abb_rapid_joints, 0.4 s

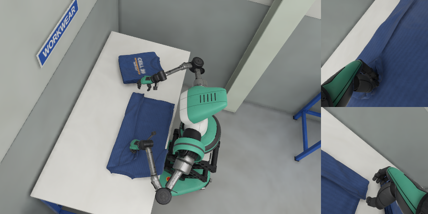R joints 78 80 -57 133 63 -76 54, 474 -251 964, 5 0 -100, 100 0 5, 50, tips 15 14 125, 21 79 125, 4 79 125, -12 80 122, -27 81 109. L joints 44 72 -41 141 57 -78 42, 385 183 853, -16 6 -98, -93 33 17, 0, tips 14 -41 125, 23 -53 126, 4 -52 125, -13 -47 122, -27 -49 109. Torso joints 192. Base. Camera 260 905 2623, 3 -53 -85, -96 -24 12
T_ROB_R: MoveAbsJ [78.4,79.8,-56.9,133.3,62.7,-76.1,54.0], vmax, fine, tool0;
T_ROB_R: g_MoveTo 50.2;
T_ROB_R: Set_thumb [14.8,14.1,124.7];
T_ROB_R: Set_index [21.0,79.2,124.9];
T_ROB_R: Set_middle [3.7,79.5,125.0];
T_ROB_R: Set_ring [-12.1,80.3,121.6];
T_ROB_R: Set_little [-27.4,81.5,109.3];
T_ROB_L: MoveAbsJ [43.9,71.7,-40.7,141.4,57.2,-78.0,42.5], vmax, fine, tool0;
T_ROB_L: g_MoveTo 0.0;
T_ROB_L: Set_thumb [14.2,-40.8,124.9];
T_ROB_L: Set_index [22.5,-53.3,126.4];
T_ROB_L: Set_middle [3.9,-51.9,125.2];
T_ROB_L: Set_ring [-12.7,-47.3,121.6];
T_ROB_L: Set_little [-27.3,-48.9,108.9];
Set_torso [191.7];
Set_base [0.0,0.0,0.0];

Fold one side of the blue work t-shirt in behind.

T_ROB_R: g_MoveTo 50.3;
T_ROB_R: Set_thumb [14.7,14.2,124.7];
T_ROB_R: Set_index [21.5,79.5,124.4];
T_ROB_R: Set_middle [4.4,79.6,124.7];
T_ROB_R: Set_little [-28.0,81.3,108.8];
T_ROB_L: g_MoveTo 53.7;
T_ROB_L: Set_thumb [15.0,-10.8,124.6];
T_ROB_L: Set_index [20.6,-82.4,125.6];
T_ROB_L: Set_middle [3.7,-82.3,125.2];
T_ROB_L: Set_ring [-13.6,-78.5,122.3];
T_ROB_L: Set_little [-28.1,-84.2,109.0];
